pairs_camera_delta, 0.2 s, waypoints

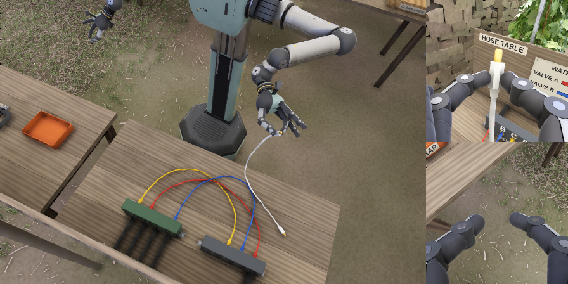R -643 -552 1483, -68 60 43, -43 -80 42, 25, tips 0 -22 145, 23 102 129, 0 21 147, -23 101 131. L 204 -37 895, 12 87 -47, -99 5 -16, 8, tips 0 12 145, 23 -83 144, 0 -13 146, -23 -77 145. Base. Camera 2148, 6 -50 -86

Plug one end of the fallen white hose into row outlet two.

R: position x=+0 y=+0 z=+0 rotation rx=-0.1 ry=+0.0 rz=+0.0 grip=-1 thumb thumb_x=+0 thumb_y=+0 thumb_z=+0 index index_x=+0 index_y=+0 index_z=+0 middle middle_x=+0 middle_y=+0 middle_z=+0 ring ring_x=+0 ring_y=+3 ring_z=-3 | L: position x=-32 y=+1 z=+45 rotation rx=+3.7 ry=+2.3 rz=+3.0 grip=-8 thumb thumb_x=+0 thumb_y=-23 thumb_z=-12 index index_x=+0 index_y=-5 index_z=-4 middle middle_x=+0 middle_y=+38 middle_z=-24 ring ring_x=+0 ring_y=+0 ring_z=+0 | base forward=+0 left=+0 turn_left=+0.0
